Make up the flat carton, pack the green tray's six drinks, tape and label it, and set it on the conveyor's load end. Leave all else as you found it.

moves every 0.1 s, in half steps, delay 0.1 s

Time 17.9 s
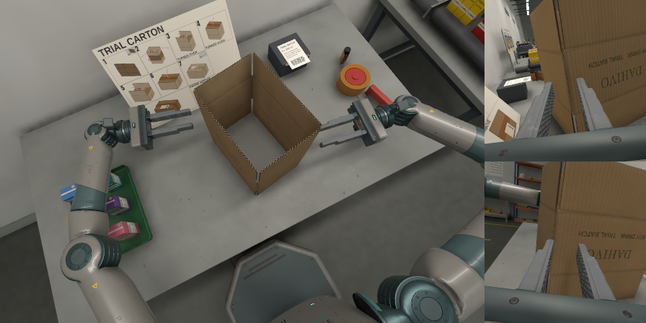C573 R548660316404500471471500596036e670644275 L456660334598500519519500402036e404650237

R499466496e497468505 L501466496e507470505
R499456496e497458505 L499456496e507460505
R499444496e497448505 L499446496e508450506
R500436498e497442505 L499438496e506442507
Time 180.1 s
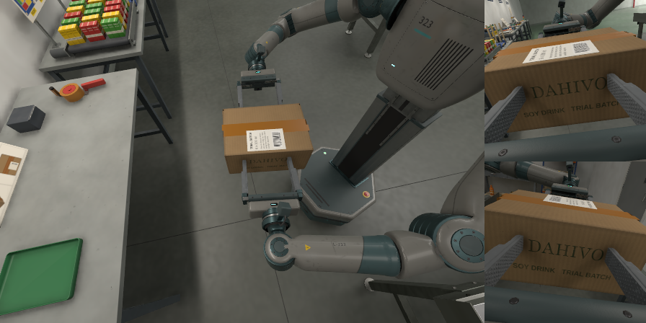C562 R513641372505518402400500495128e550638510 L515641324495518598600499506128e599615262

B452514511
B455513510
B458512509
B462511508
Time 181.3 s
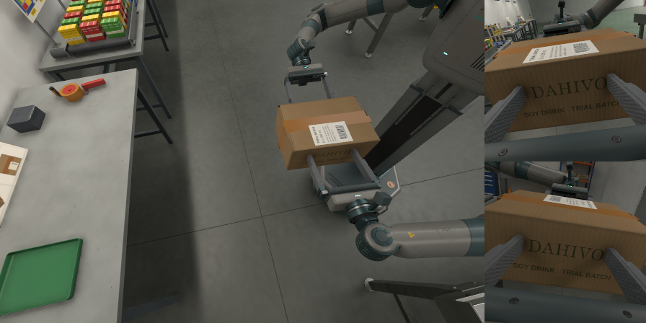C562 R557641376512518402401500488128e587638517 L562641328488518598599499512128e654615273

hold
B501501502
B502502505
B503503507
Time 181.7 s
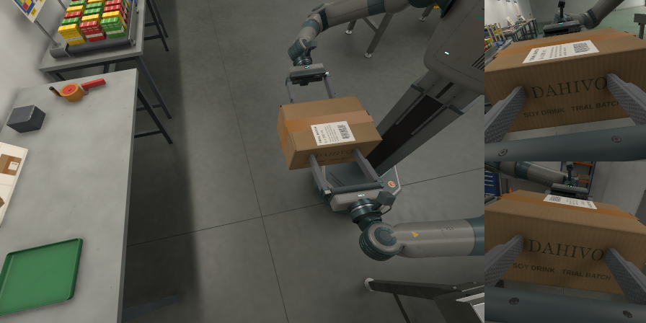C562 R558641375512518402401500487128e588638517 L564641328488518598599499513128e656615273

B503504509
B504506511
B504507513
B505508515
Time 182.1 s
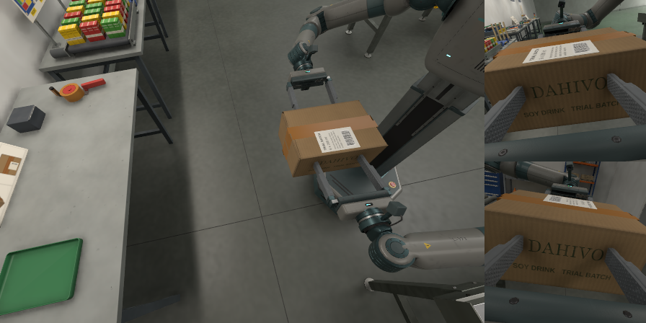C562 R559641369515518403401500484128e586638512 L566641321485518597599499516128e660615270

B505508516
B505508517
B505508517
B506508516
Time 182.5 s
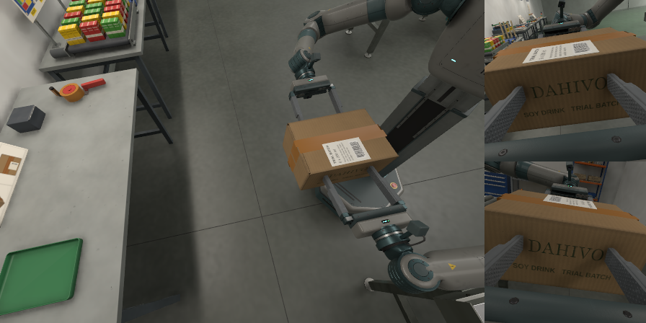C562 R562641357520518404402500480128e581638502 L571641310480518596598499521128e667615264

B506508516
B505507515
B504507513
B504506512
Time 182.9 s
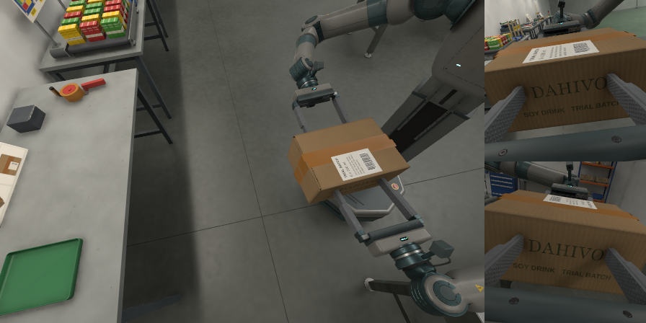C562 R565641347525518405403500475128e577638492 L576642300475518595597499525128e674615258

B503505510
B502503507
B502502505
hold
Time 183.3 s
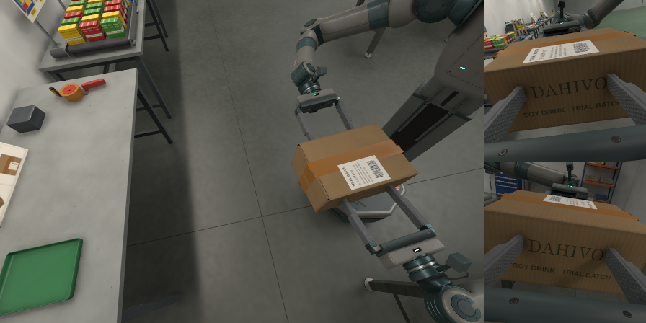C562 R567641341527518405404500472128e575638486 L580641295473518595596499528128e679615255

B500501501
B501502503
B502503506
B503504509
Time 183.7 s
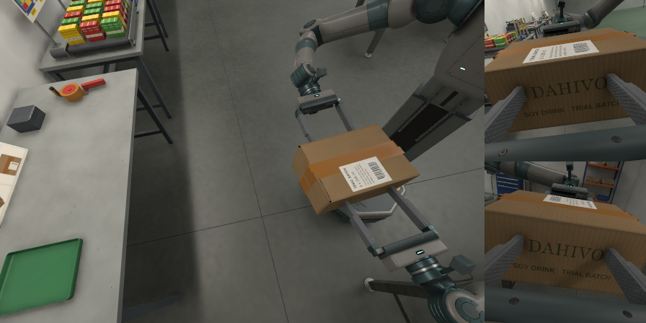C562 R567641340528518406404500472128e574638485 L580641294472518594596499529128e680615254

B503506511
B504507513
B505507514
B506507515
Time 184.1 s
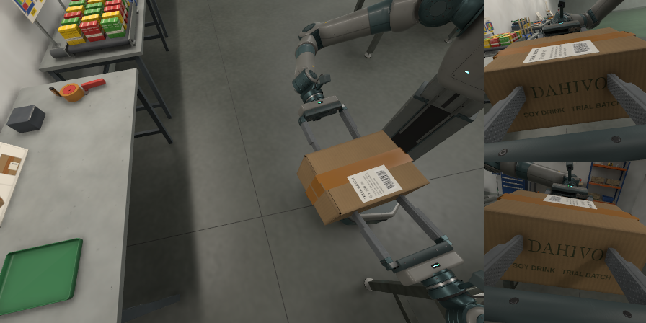C562 R570641332531518407405500468128e572638478 L585641286469518593595499532128e686615251

B505508516
B505509517
B505508516
B505508515
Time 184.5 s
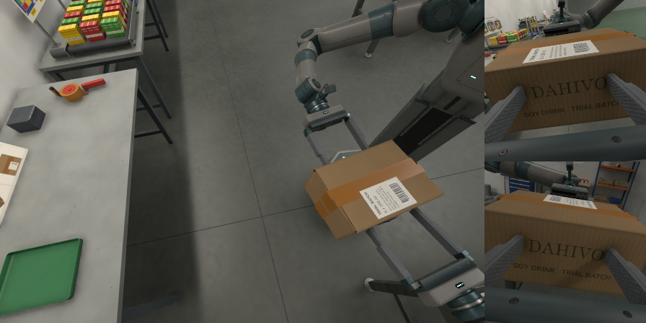C562 R575641321536518408407500464128e570638467 L591641277464518592593499537128e694615247

B505507515
B505506513
B504505511
B503504508
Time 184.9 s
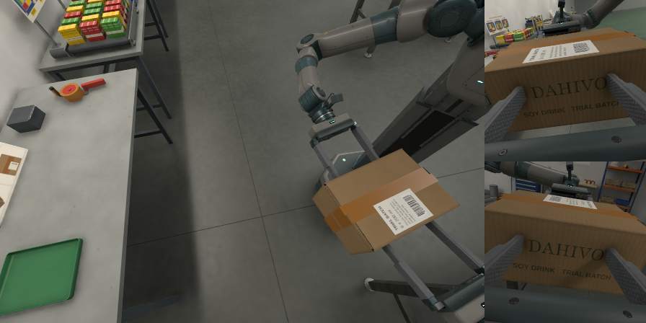C562 R579641312540518410408500460128e567638458 L597641268460518590591499540128e701615243

B502503506
hold
B500501502
B500501503
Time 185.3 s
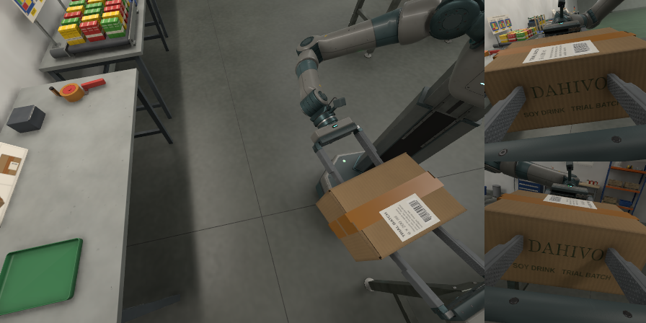C562 R580641309541518411409500458128e567638454 L600641266459518589591499542128e704615241

B502503505
B503504507
B503505510
B504506512
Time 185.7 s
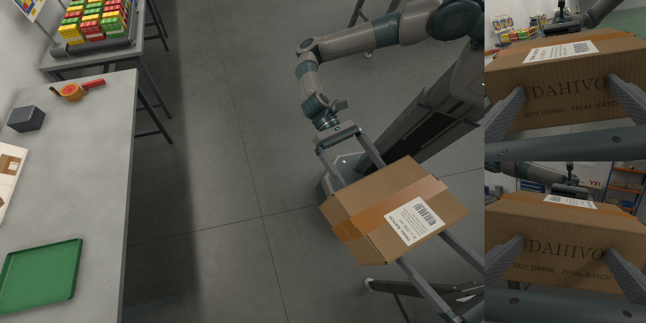C562 R582641306543518411410500457128e566638451 L602641263457518589590499543128e707615240

B505507514
L489490537 B505508515
B505508516
B505508517
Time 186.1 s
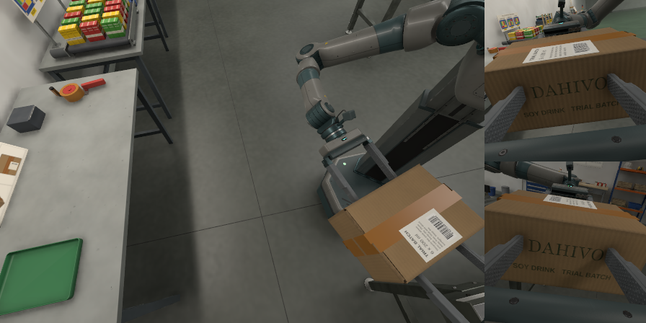C562 R587641297546518413412500453128e565638442 L609641255454518587588499547128e714615237

B506508517
B506508516
B505507514
B504507513
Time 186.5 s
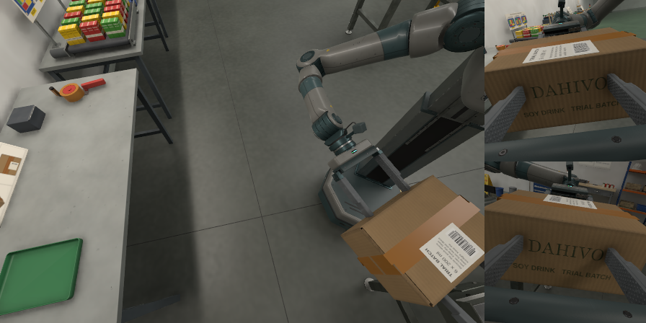C562 R593641287551518416414500449128e564638430 L617641246449518584586499552128e723615234

B503506512
B503505509
B502503506
B501502504
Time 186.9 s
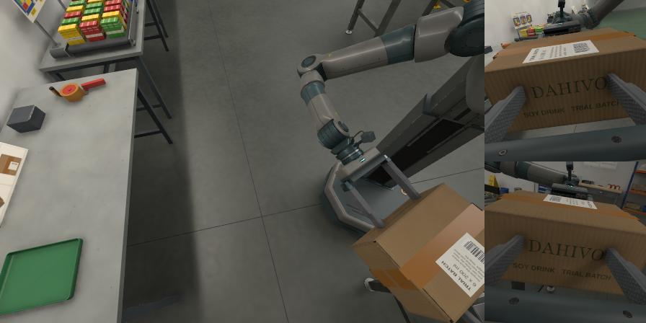C562 R598641282553518417416500446128e563638423 L623641241447518583584500554128e730615232

hold
B501501502
B502502504
B503503507
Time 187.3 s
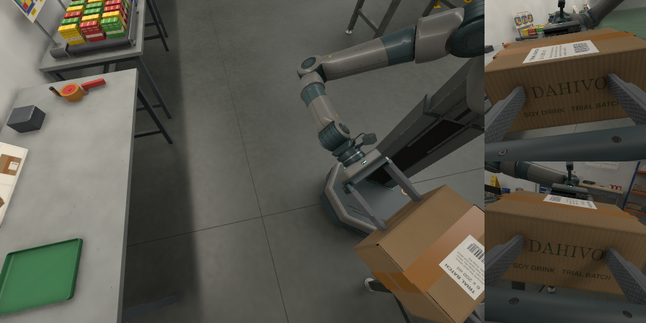C562 R598641280554518418416500445128e563638421 L624641240446518582584499555128e731615231

B503505510
B504506512
B505507513
B505507515
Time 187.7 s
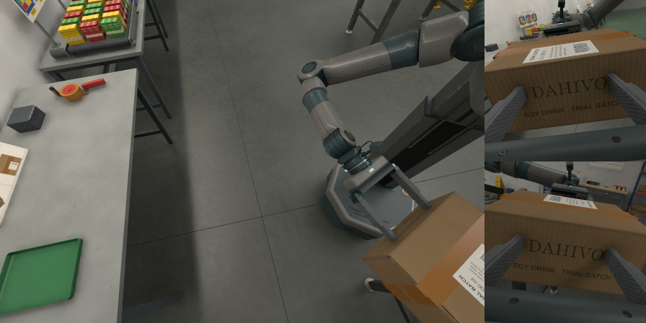C562 R603641274557518419418500443128e563638415 L630641235443518580582499558128e736615230

B505508516
B505508517
B505509517
B505508516
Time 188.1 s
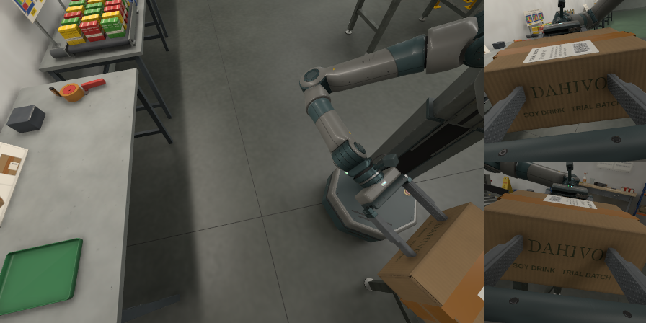C562 R610641265560518422421500439128e563638404 L639641227440518578579499562128e745615228

B505508515
B505507514
B504506512
B503504509
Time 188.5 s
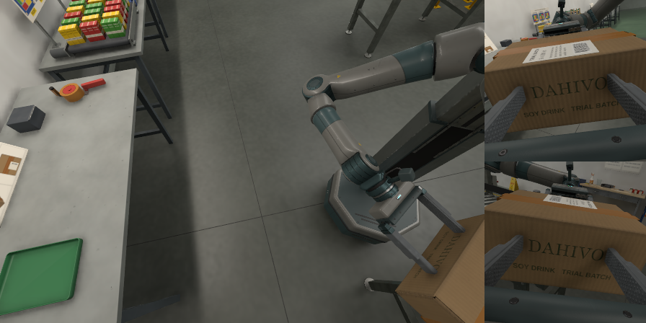C562 R617641258564518425424500435128e564638394 L648641221436518575576499565128e754615226

B502503507
B502502505
hold
B501501501
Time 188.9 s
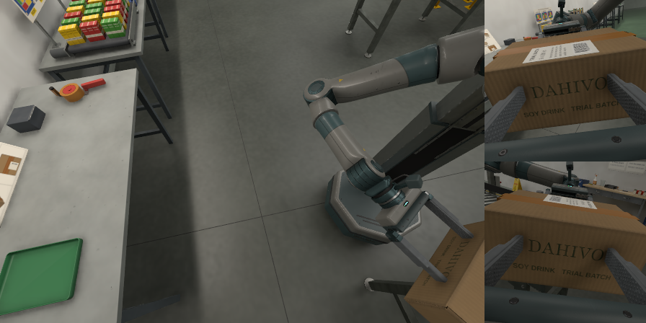C562 R620641255565518426425500434128e565638389 L651641219435518574575500566128e758615226

B501502503
B502503507
B503505509
B504506511
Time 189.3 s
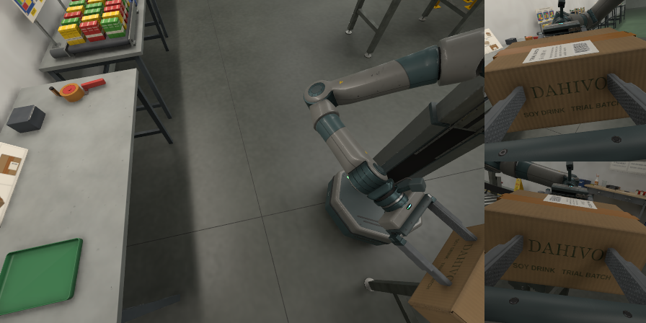C562 R622641253566518427426500433128e565638386 L654641217434518573574499568128e760615225

B504507513
B505507515
B505508516
B505508517
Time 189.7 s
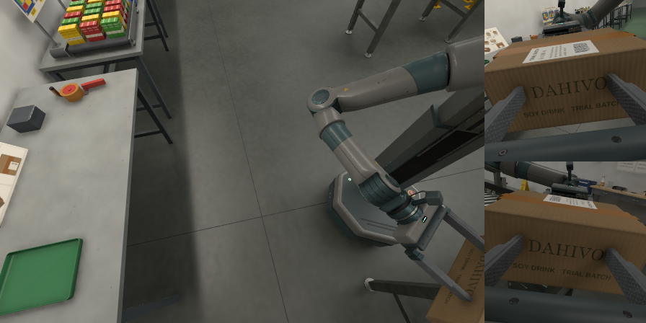C562 R629641246569518430429500430128e566638378 L662641211431518570571499570128e768615224

B505508517
B506508516
B505508515
B505507514
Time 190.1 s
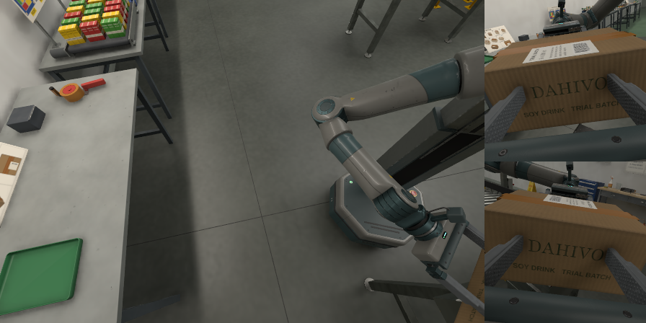C562 R638641238573518434433500426128e568638367 L672641206427518566567499574128e777615224

B504506512
B503505510
B502504508
B502503505
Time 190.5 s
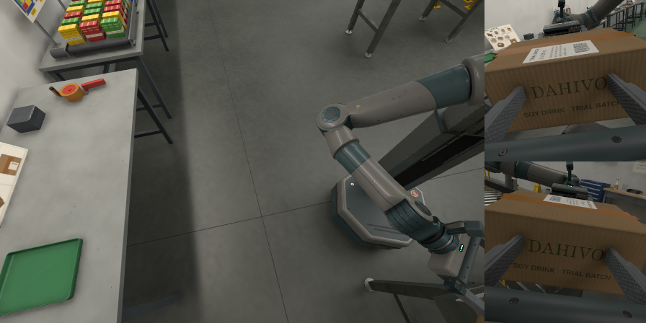C562 R644641233575518436435500424128e570638359 L680641202425518564565499576128e785615224

hold
B501501502
B501502505
B503504508
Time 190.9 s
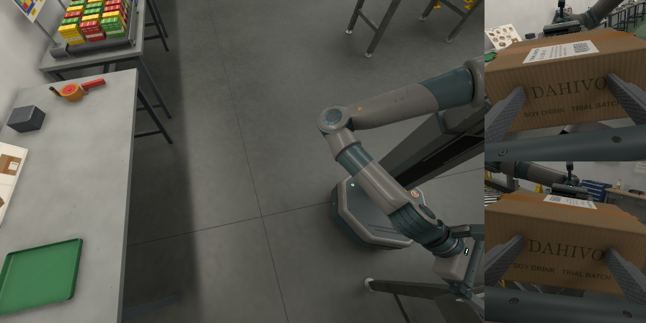C562 R645641232576518437436500423128e571638356 L682641201424518563564499577128e787615224

B504505511
B505507513
B505508515
B505508516
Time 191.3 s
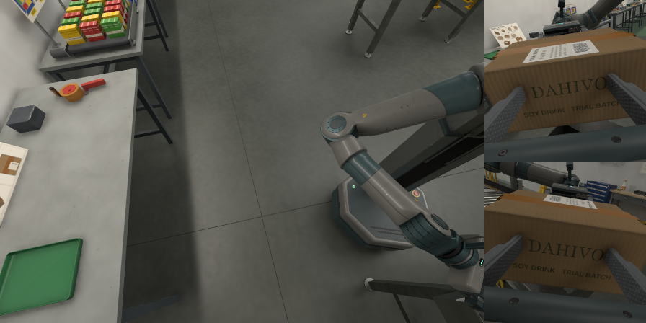C562 R652641227578518440439500421128e573638350 L690641197422518560561499579128e793615224

B505507515
B504506513
B503505511
B503504509
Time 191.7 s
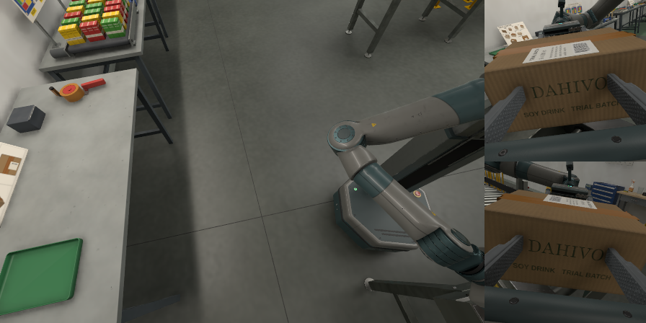C562 R660641221580518443442500418128e576638340 L699641193420518557558499582128e801615224

B502503505
hold
hold
hold
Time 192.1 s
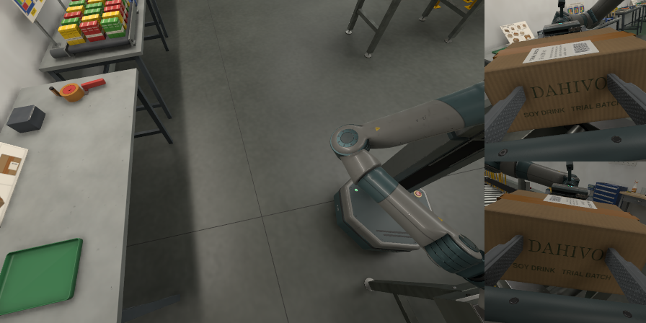C562 R663641220581518444443500418128e577638337 L702641192419518556557499582128e804615225

R556492474499488498500 L518490522499492503500
R596494454499474498500 L564492517499480503500
R628492438499466498500 L603492513500470504500
R640490436500462500500 L614490512500468504500
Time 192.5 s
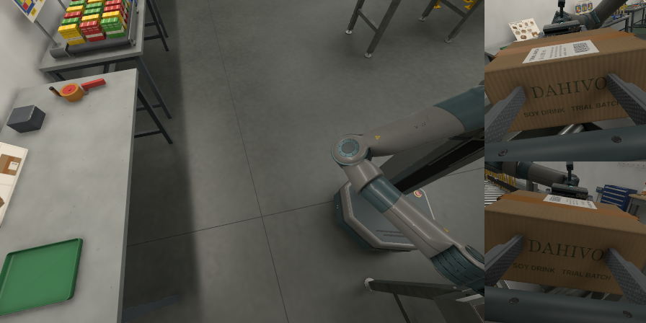C562 R669641216586517451451500413128e580641330 L710641192415519548549500587128e814616227

R641490438500462500500 L610490514500466504500e644506568
R639490439500462500500 L606488514499466503500e633498572
R644490439499462498500 L603488513499466503500e622494578
R648492439501462497500 L604490510499466503500e610494581
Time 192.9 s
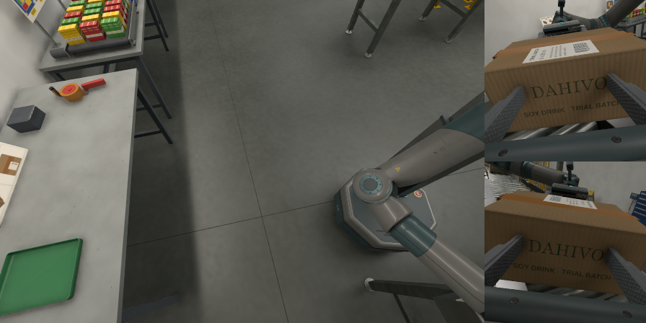C562 R689641205594518472472500404128e591649304 L735642191406519528528500596128e843616240

R651494440501462497500 L602492507500466504500e597494581
R652498441500462500500 L599498506500466504500
R650510447500464500500 L594510504499468503500
R647524450500466500500 L589522504499470503500
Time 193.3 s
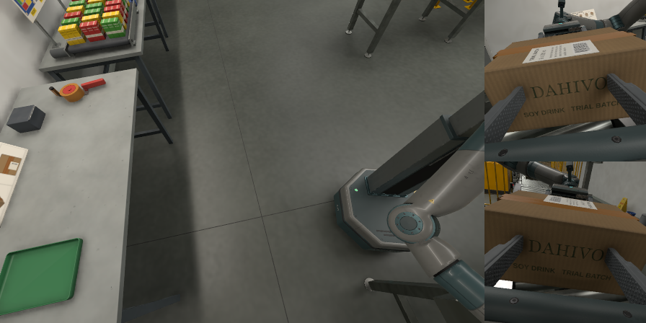C562 R710642194598518494494500400128e610650278 L757642190402518506506500600128e864614257

R644538452500466500500 L582534503499470503500
R639546455499468498500 L575544502499472503500
R620564467499472498500 L555564502499476503500e520520544
R597576480500480500500 L533576503499484503500
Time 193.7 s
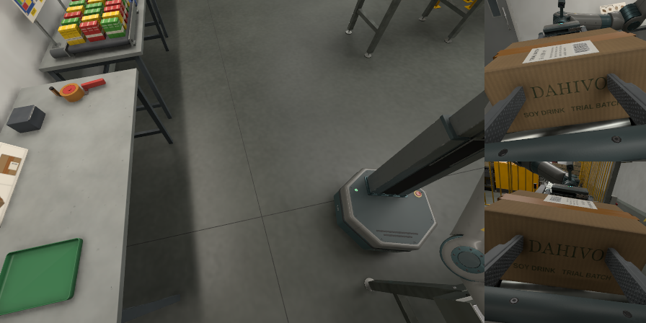C562 R729650184597517514514500401128e633646257 L777650190403518486486500599128e876614273

R569558494500488500500 L506558504499492503500
hold
R532500511
hold
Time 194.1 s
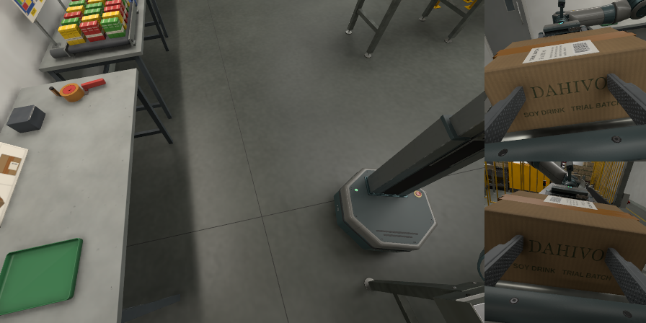C562 R737660180596518520521500402128e648642250 L784661190404518480479499598128e877617278

hold
hold
hold
R529508512 L468508503
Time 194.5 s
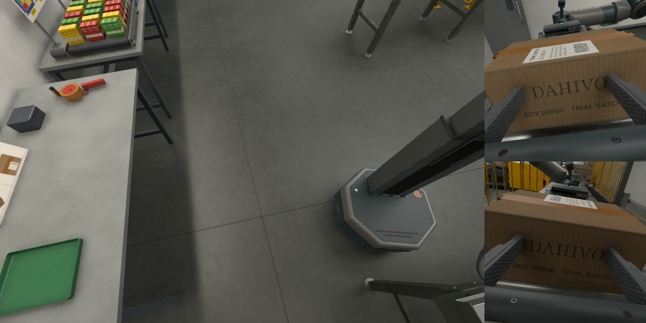C562 R737660181596518520521500402128e648642250 L784661190404518480479499598128e877617278

R529524512 L468524503
R529532512 L466532504
R529524512 L468524503
R529514512 L468514503
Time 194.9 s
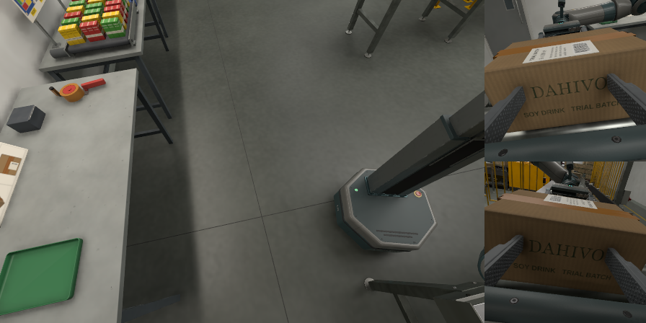C562 R737666181596518520520500402128e650643250 L783666190404518480479499598128e876620278

R529508512 L468506503
R529502512 L468500503
L468498503
hold
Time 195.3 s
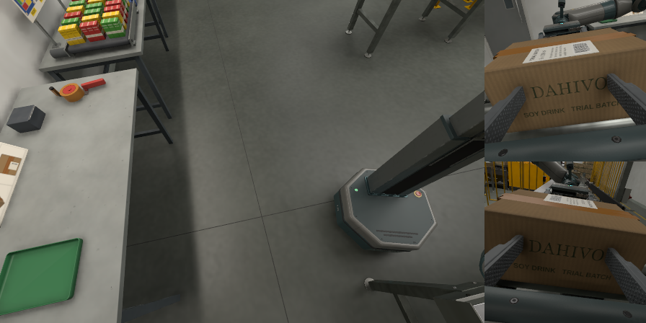C562 R736669181596518520520500402128e651643250 L783669190404518480480499598128e875622277

R528490511
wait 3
R529490512 L468490503
R529492512 L468494503
R529496512 L468496503
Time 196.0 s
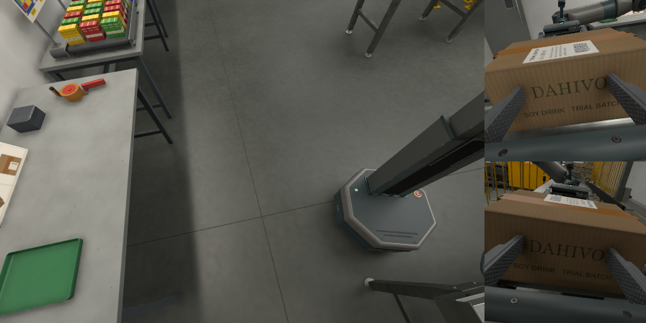C562 R736669181596518520520500402128e651643250 L783670190404518480479499598128e875622277

R529496512 L468496503
R528498511 L468496503
R528496511 L468496503
R528496511 L468498503
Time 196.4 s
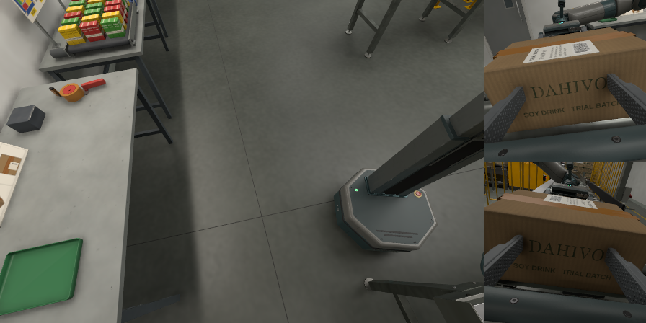C562 R737671181596518520520500402128e652643250 L783671190404518480480499598128e874623277

R529496512 L468498503
R529496512 L468498503
R529498512 L468496503
R528498511 L468498503
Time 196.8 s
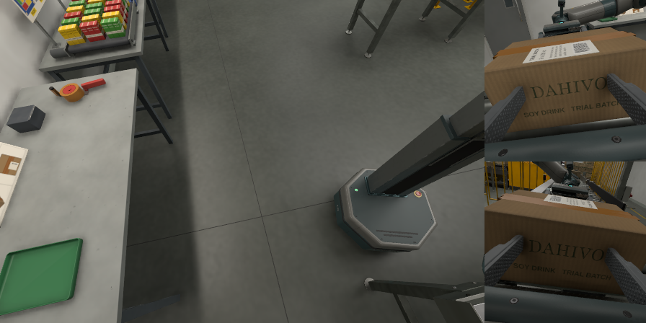C562 R736672181596518520520500402128e653643250 L783673190404518480479499598128e874624277

R530500510 L470500502
R497496504500500500500 L499498503500500500500
hold
hold
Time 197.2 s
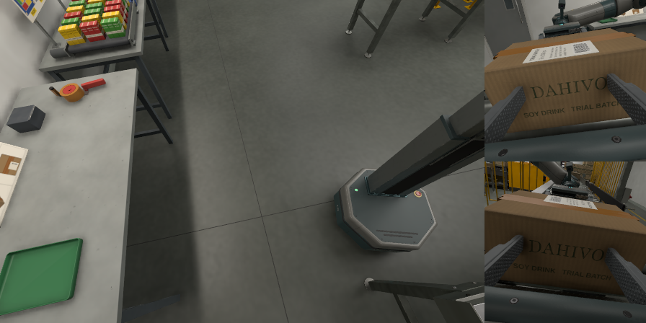C562 R736672181596517520520500402128e654643249 L783673190404517480479500598128e873625277

hold
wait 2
R500498504 L497494504499502498500
R497500504500502500500 L499494503
R487500500 L510494506
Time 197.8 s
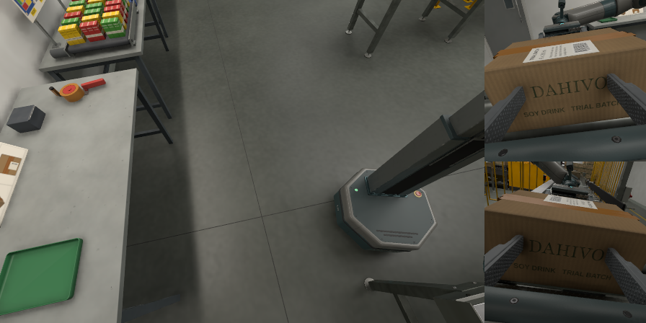C562 R736672181596518520520500402128e653643249 L783673190404518480480500598128e873624277

R472494498 L524490508498502501500
R447472493 L548470512
R433444491 L563444513
R438414493 L556416514
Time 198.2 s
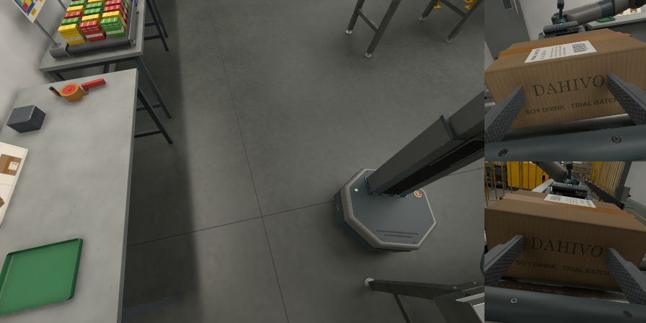C562 R732671180596518519520500402128e651643250 L787671191403518481481500598128e875623278

R457394499 L538394514
R469386509 L522384518
R471386523499500498500 L515386530e535432529
R471398548 L507400555
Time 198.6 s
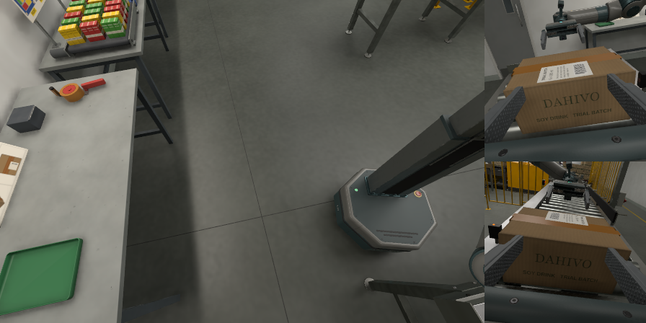C562 R724655179596518519519500402128e641639250 L796655193404518481481500598128e882613283

R470414573 L499414579
R467428595 L493426598
R467438604 L489436606
R469442607 L486442610
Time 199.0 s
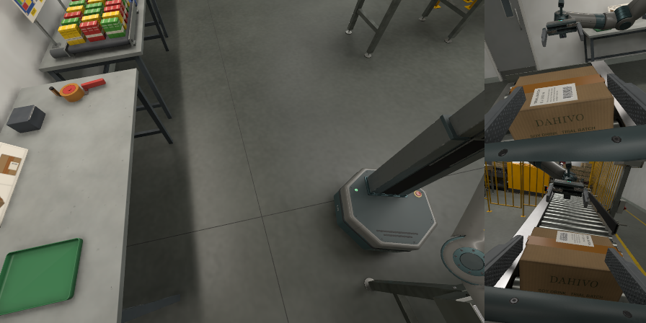C562 R719639189597518518519500402128e627641257 L797639204404518481480500598128e889600294

R471448602 L487448603
R481466572 L490464574
R488482538 L495480538
R496494511
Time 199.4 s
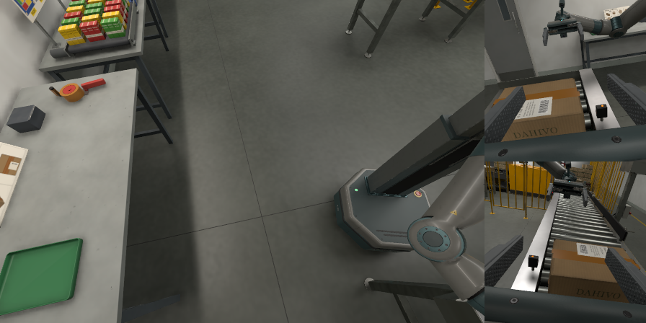C562 R714630206597518518519499402128e614644267 L794630222404518480480501598128e893587307

hold
hold
hold
hold
